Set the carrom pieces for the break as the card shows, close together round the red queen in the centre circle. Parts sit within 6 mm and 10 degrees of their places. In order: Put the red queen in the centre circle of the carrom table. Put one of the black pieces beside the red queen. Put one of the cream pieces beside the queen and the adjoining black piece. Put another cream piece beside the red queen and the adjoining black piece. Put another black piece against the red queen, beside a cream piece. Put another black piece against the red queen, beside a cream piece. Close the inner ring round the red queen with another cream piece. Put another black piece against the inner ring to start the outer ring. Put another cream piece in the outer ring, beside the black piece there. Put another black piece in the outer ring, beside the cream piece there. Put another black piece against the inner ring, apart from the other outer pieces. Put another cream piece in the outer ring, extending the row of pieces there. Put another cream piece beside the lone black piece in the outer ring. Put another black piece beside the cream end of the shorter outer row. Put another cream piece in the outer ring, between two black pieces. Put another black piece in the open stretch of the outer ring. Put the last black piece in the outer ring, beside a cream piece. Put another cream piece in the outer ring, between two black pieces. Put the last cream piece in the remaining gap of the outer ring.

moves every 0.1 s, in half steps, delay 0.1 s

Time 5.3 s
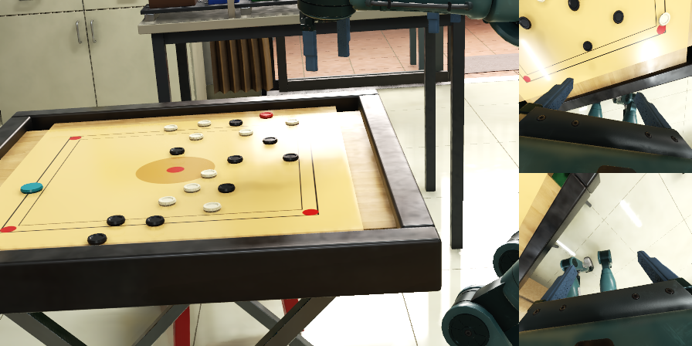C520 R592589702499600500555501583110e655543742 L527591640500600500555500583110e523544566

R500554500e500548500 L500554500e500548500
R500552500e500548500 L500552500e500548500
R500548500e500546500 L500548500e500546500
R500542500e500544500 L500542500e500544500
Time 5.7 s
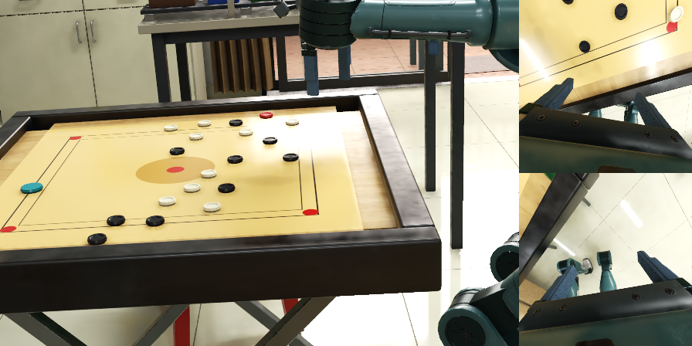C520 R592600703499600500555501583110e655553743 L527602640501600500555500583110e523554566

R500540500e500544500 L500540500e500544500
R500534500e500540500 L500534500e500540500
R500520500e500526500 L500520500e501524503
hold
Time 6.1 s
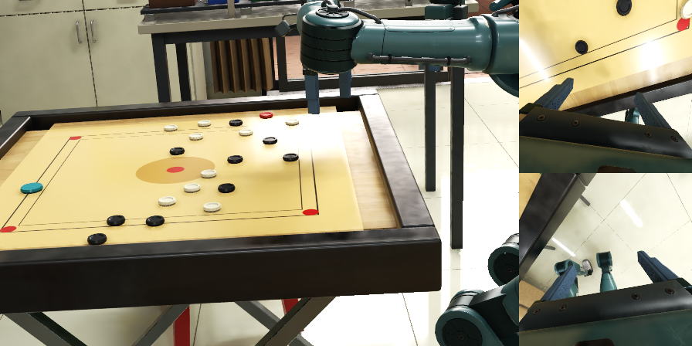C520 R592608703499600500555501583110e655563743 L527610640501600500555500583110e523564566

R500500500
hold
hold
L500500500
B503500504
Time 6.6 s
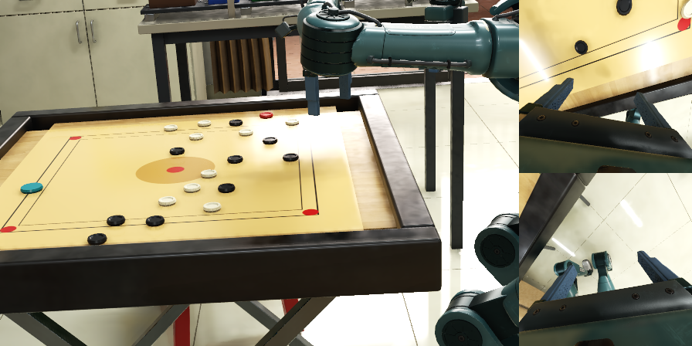C520 R592608703499600500555501583110e655564742 L527610640500600500555500583110e523564566

B510500514
B519501528
B529502543
B537503555
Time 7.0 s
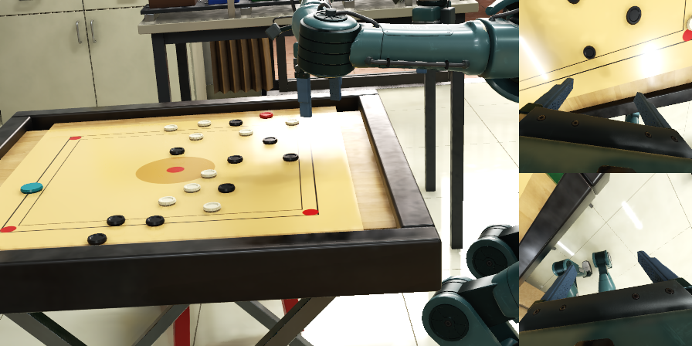C520 R582608702499600500550501586110e647564745 L521610637500600500550500586110e522564563

B543503563
B547504570
B550504574
B550504575
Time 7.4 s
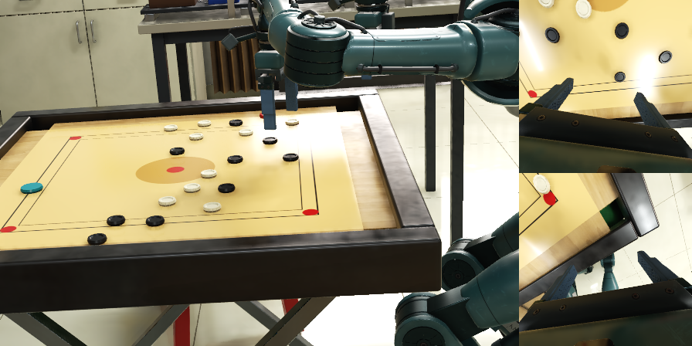C520 R548608697499600500533501594110e606564752 L501610621500600500533500595110e516564550

B549504573
B545504568
B540503560
B533503550
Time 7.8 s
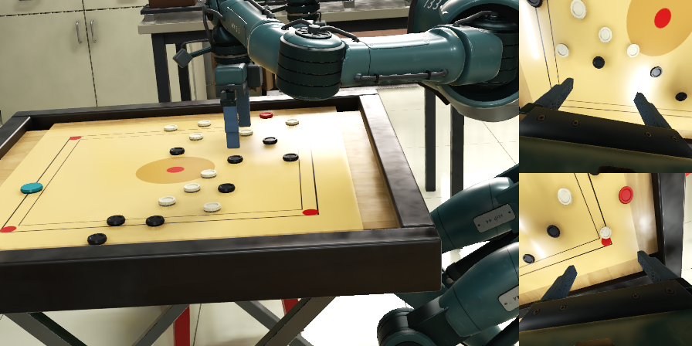C520 R514608685500600500512501599110e558564750 L484610600501600500512500599110e514564534

B525502537
B516501524
hold
hold
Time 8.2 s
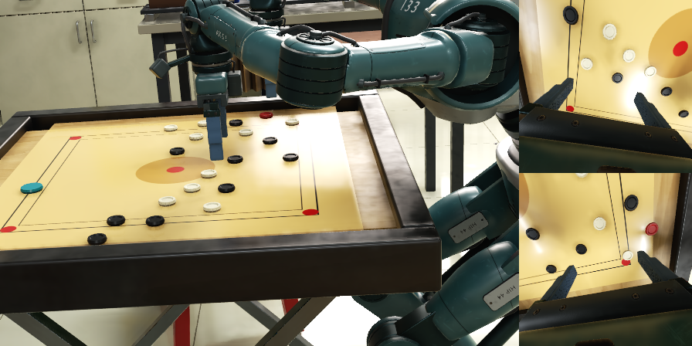C520 R498608676500600500502500600110e532564744 L477610589501600500502500600110e514564524

hold
hold
hold
hold
R499506517500500500460 L487508490500496500460
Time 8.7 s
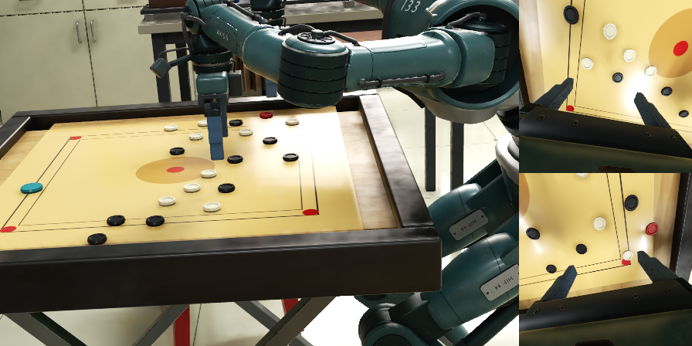C520 R499608676499600499502501600110e532564744 L478610589501600500502500600110e514564524

R496514535500500500460 L475518478500494500460
R495522552500500500460 L462526466500490500460
R493526560500500500460 L454530460500488500460
R494526565500500500460 L451534457500486500460
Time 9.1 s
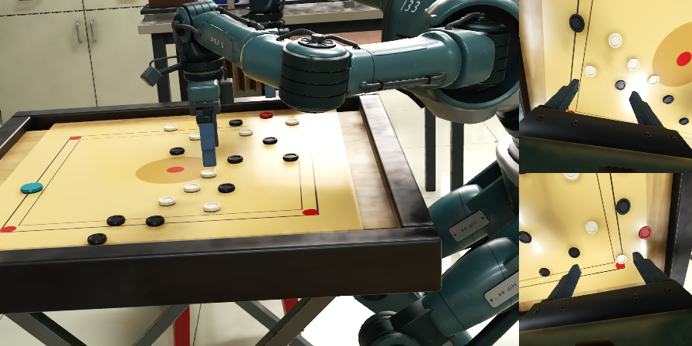C520 R498610683499600499502501600090e536566748 L473613585500600500498500600087e514566523

R493528567500500500461 L451534457500486500464
R493528567 L450534459500486500500
R494528565 L450532459499488502500
R495530557 L450534459499488502500
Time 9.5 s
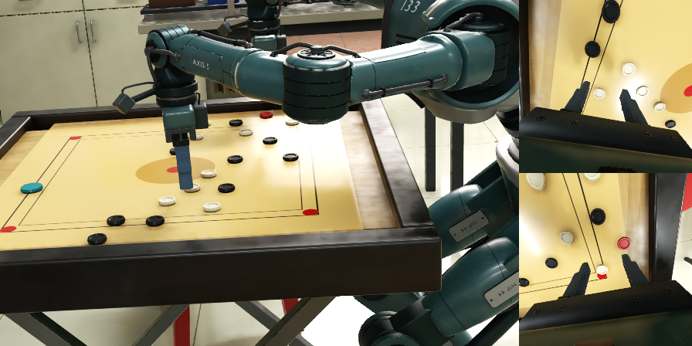C520 R496616697499600499502501600054e547570754 L462620576501600500488500599051e514570523

R496534544 L453532458499486502500
R499538523 L460528465500488500500
R499538506 L468520473500492500500
R500524500 L482510486
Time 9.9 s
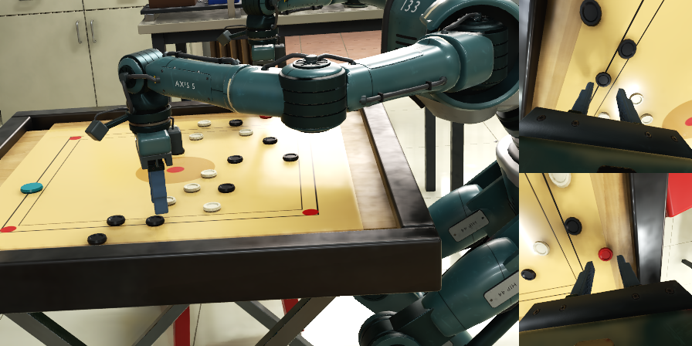C520 R496624706499600499502501600042e553572756 L452627568501600500478500598042e513573524

hold
R500500500500502500500 L500500500
hold
hold
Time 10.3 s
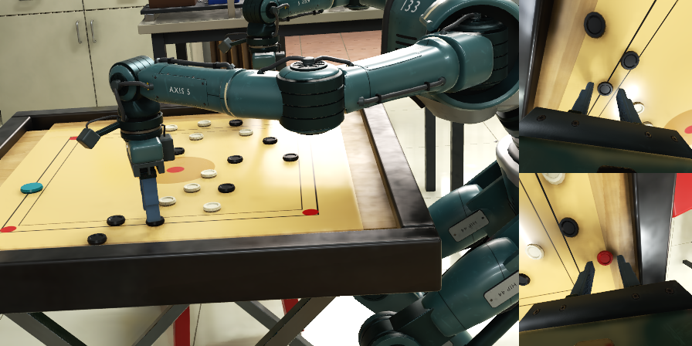C520 R495627707499600499503501600042e553573756 L450629566501600500477500597042e513574525

R500510500
R500520500501500498494
R500518500
R498510499
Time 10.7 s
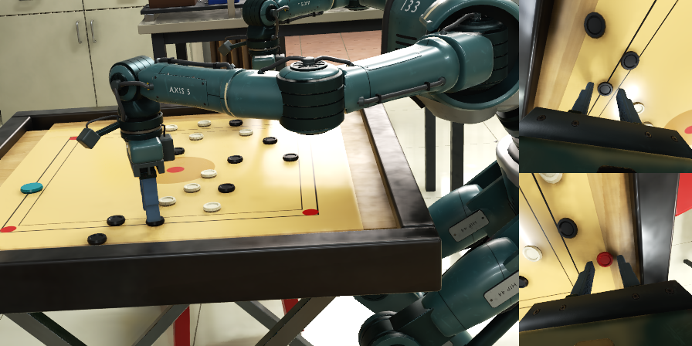C520 R495629707500600499503501600039e553573756 L450628566501600500477500597042e513574525

hold
hold
R500500500499500502493
hold
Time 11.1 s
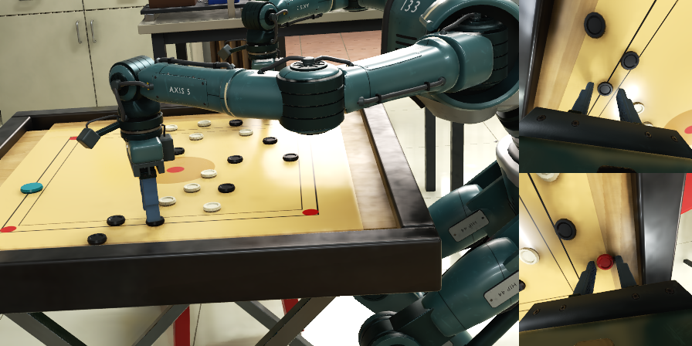C520 R495630706500600500503500600036e552574756 L450628566501600500477500597042e513574525

R500498500500500500500
R500486500
R498474495
R488476477e477488492
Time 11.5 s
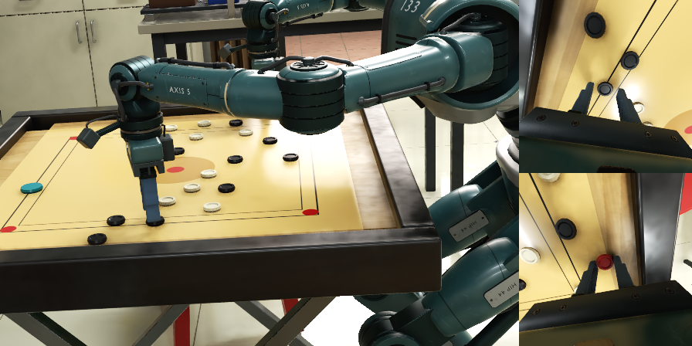C520 R495629706500600499503501600030e553573756 L450628566501600500477500597042e513574525

R478488456e451490481
R465496435e430496470
R456500420e418500458
R453500412e414500447
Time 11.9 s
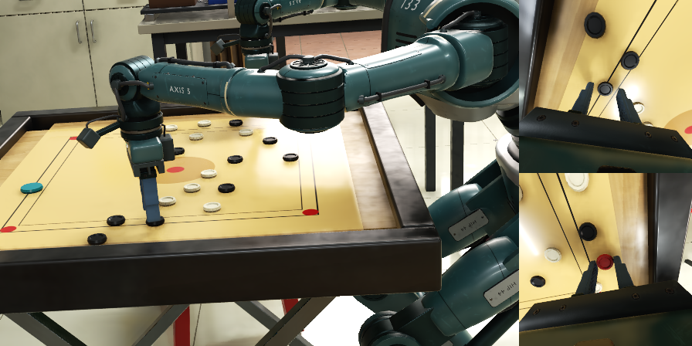C520 R491626698500600500503500600030e543572752 L450629566501600500477500597042e513573525

R454500410e420500439 L500500500
R453500412e423498436
R453500412e429496432
R453500412 Le501492498
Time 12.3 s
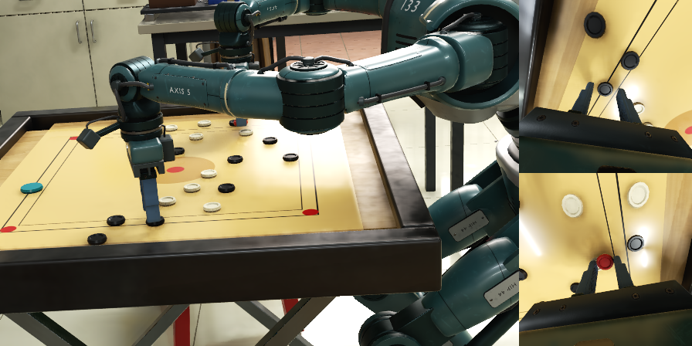C520 R481626679500600500503500600030e526572740 L450629566501600500477500597042e513574525

R453502412
R453500412
R453500412
R453500412
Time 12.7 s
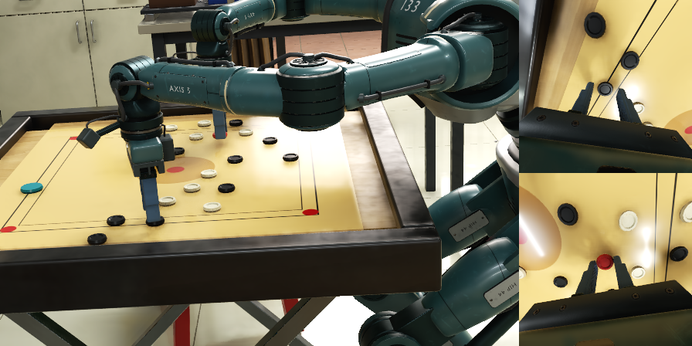C520 R471626660500600500503500600030e512571723 L450629566500600500477500597042e513572525

R453500412
R453500412
R454502415
R461506429
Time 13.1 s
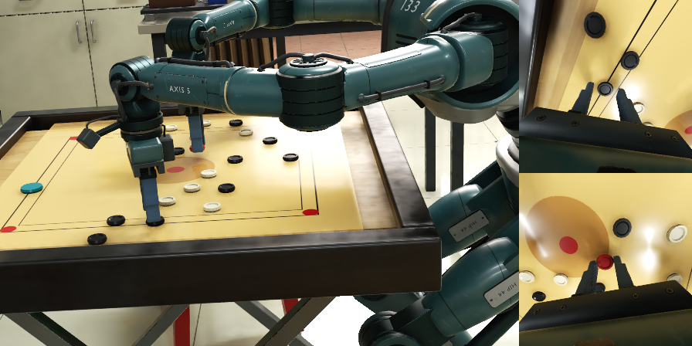C520 R461626641500600500503500600030e504572703 L450629566501600500477500597042e513572525

R469510445
R482508471
R493504491
hold
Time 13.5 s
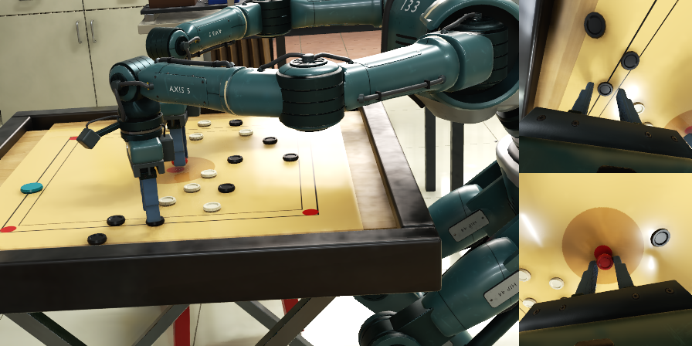C520 R455627628500600500503500600030e501573688 L450629566501600500477500597042e513572525

hold
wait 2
R496508500 L500510500
R491516500 L500518500500498500493
R490516498 L500518500
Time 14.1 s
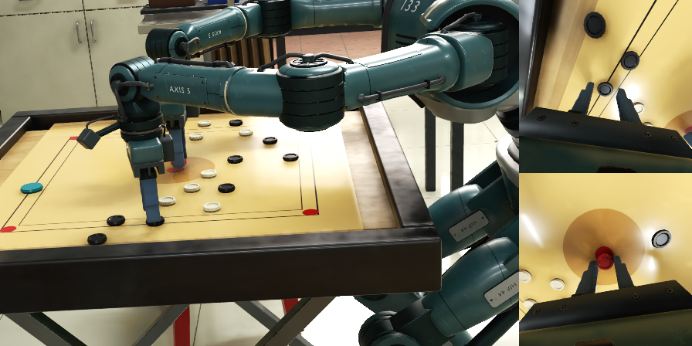C520 R454628628500600499503501600030e501573688 L450629566500600500477500597042e513573525

R492508499 L500510500500500500500
hold
L500502500
R500502500500500500507 L500502500500500500494
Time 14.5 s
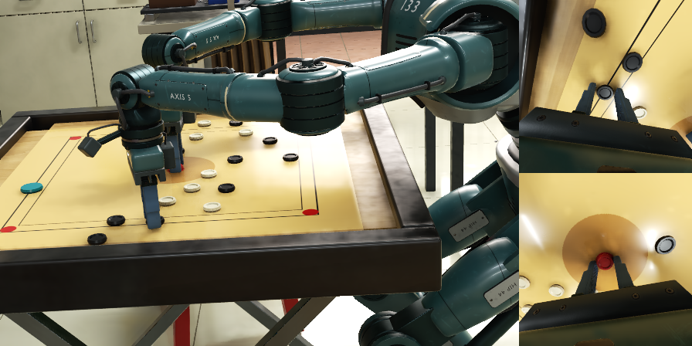C520 R453630628500600499503501600030e501574687 L450632566501600500476500597035e513574525

hold
R500500500 L500500500
hold
R500496500 L500498500
R500486500 L500486500
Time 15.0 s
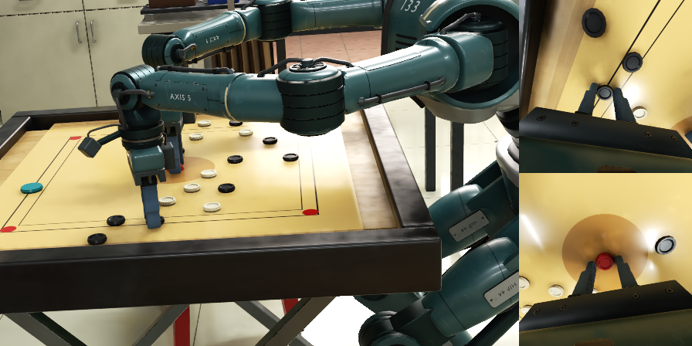C520 R453630628500600499503501600037e501574687 L450632566501600500476500597030e513574525

R505474504500500500505 L500472504
R517470521500502500500 L498476525500496500500
R529474543500506500500 L497486551500494500500
R543482567500510500500 L495494576500490500500
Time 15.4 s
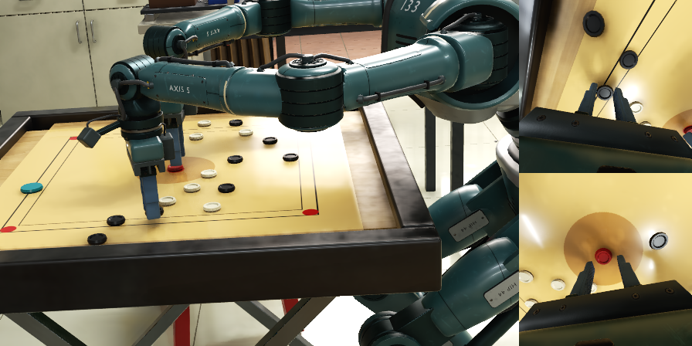C520 R454625630500600499503501600042e501572689 L450628568501600500475500597030e512573526

R553486580500514500500 L493498591500488500500
R557492586500514500500 L493500597500486500500e468498564
R557498586501514498500 L495500598500486500500e470496570
R558500586501514498500 L494500600500486500500e472498575
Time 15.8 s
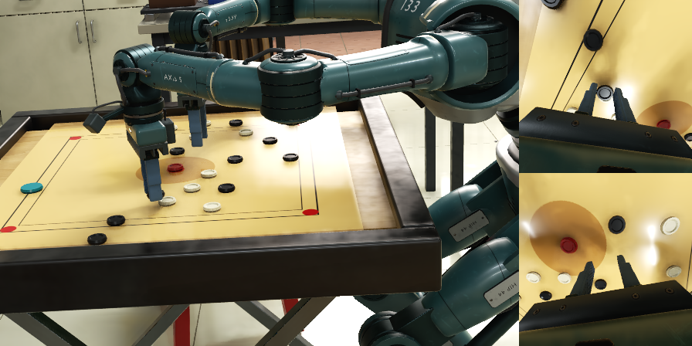C520 R465622646499600499512501599042e506570710 L449627586501600500467500595030e506573537

R558502586501514498500 L494500600500488500500e477500579
R558508586500514500500 L494500600500488500500e481498583
R557516584501512498500 L494500595501488503500e484500582
R550520572499510497500 L495506583501488503500e492502575
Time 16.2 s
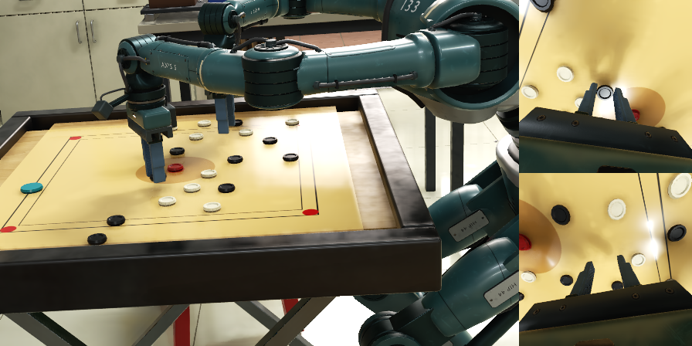C520 R477623664499600499522501597042e516571729 L447627607501600500458500591030e500572555

R537520555499508497500 L494510563500490500500
R520512530501506498500 L496506533
R506506511 L500502511
hold
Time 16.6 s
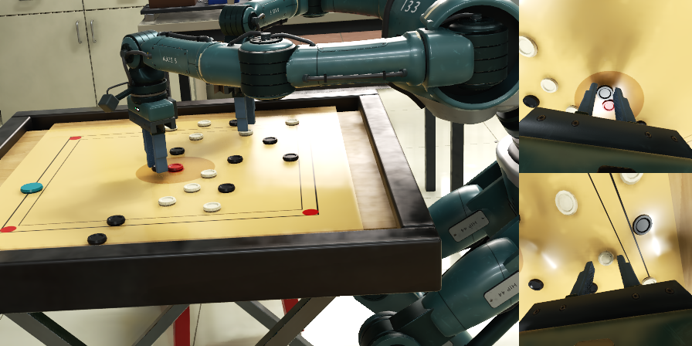C520 R485627676500600499529501596042e526573740 L446629621501600500452501588030e499573568

hold
R501510498 L506510502
R501518498500500500493 L508518506502500501500
R500516500 L508518506
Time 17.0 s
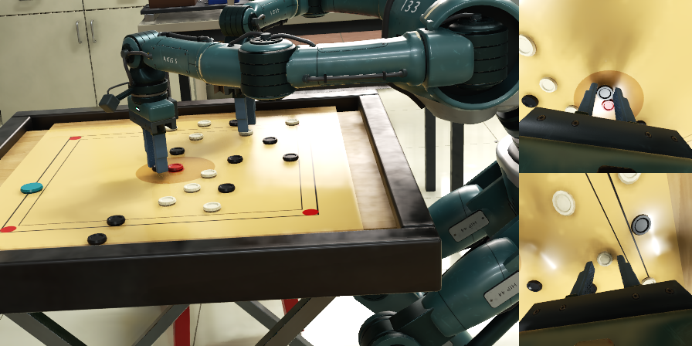C520 R485628676500600499529501596042e526573740 L447629621501600500452500588030e499573568

R500508500 L506510502
R500504500
hold
L500500500
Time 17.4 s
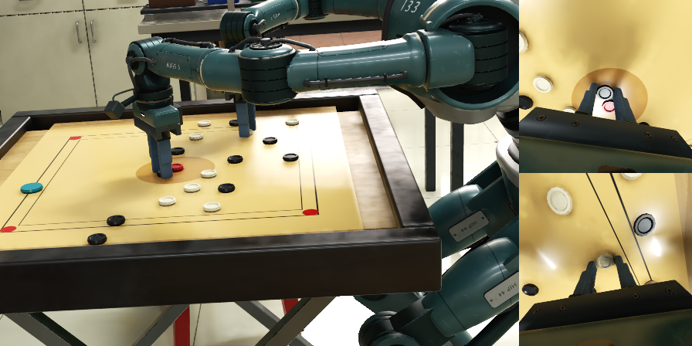C520 R485630676500600499529501596035e526574740 L448632622500600501452499588030e499575567

R500500500500500500494 L500500500500500500507
hold
hold
hold
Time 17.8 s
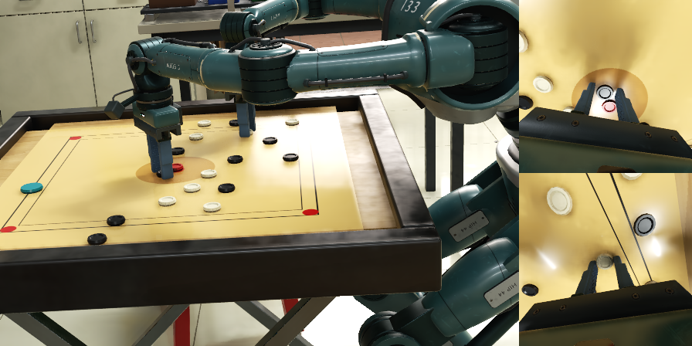C520 R485630676500600499529501596030e526574740 L448632622500600501452499588037e499575567

R500492500 L500492500
R500478500 L498478499
R494472489 L496470485500500500505
R483482469500504500500 L491472461
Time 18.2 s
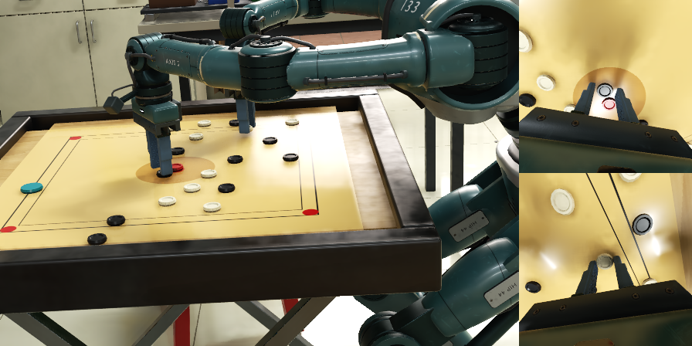C520 R485627676500600499529501596030e526573740 L448629622500600501452499588037e499574567

R474492445500508500500e458490456 L484478432
R466498428500510500500e448488438 L478484410
R461500418500510500500e444494428 L475490397
R460502417500512500500 L476498396
